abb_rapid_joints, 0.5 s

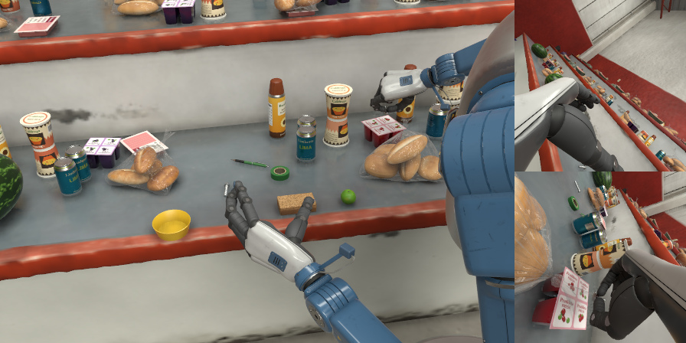R joints -10 85 -25 92 30 3 10, 645 -717 119, 47 -34 -82, 76 63 17, 0, tips 24 51 155, 26 77 157, 9 63 94, -14 59 84, -30 58 76. L joints -27 15 -15 123 18 13 70, 535 92 278, 58 -80 14, -76 -59 -26, 136, tips 21 15 175, 30 -148 177, 6 -149 178, -18 -150 173, -40 -147 146. Torso joints 227. Camera -24 834 963, 52 -65 -55, -79 -61 -4
T_ROB_R: MoveAbsJ [-10.5,84.8,-24.7,91.7,29.6,2.7,10.1], vmax, fine, tool0;
T_ROB_R: g_MoveTo 0.0;
T_ROB_R: Set_thumb [24.2,50.8,155.0];
T_ROB_R: Set_index [26.1,77.1,156.8];
T_ROB_R: Set_middle [9.3,62.8,94.4];
T_ROB_R: Set_ring [-13.7,58.8,84.1];
T_ROB_R: Set_little [-30.1,58.0,76.2];
T_ROB_L: MoveAbsJ [-26.7,14.5,-14.6,122.9,18.1,12.8,69.8], vmax, fine, tool0;
T_ROB_L: g_MoveTo 136.3;
T_ROB_L: Set_thumb [21.3,15.4,175.3];
T_ROB_L: Set_index [29.9,-148.4,177.0];
T_ROB_L: Set_middle [5.6,-149.0,177.9];
T_ROB_L: Set_ring [-17.8,-149.9,172.6];
T_ROB_L: Set_little [-39.9,-147.0,145.9];
Set_torso [226.9];

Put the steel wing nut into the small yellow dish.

T_ROB_R: MoveAbsJ [-20.1,81.6,-11.1,99.3,29.1,-6.0,7.6], vmax, fine, tool0;
T_ROB_R: g_MoveTo 0.5;
T_ROB_R: Set_thumb [24.1,54.0,153.0];
T_ROB_R: Set_index [26.3,74.2,155.1];
T_ROB_R: Set_middle [9.2,62.8,94.3];
T_ROB_R: Set_ring [-13.8,58.9,83.9];
T_ROB_R: Set_little [-29.5,58.0,76.7];
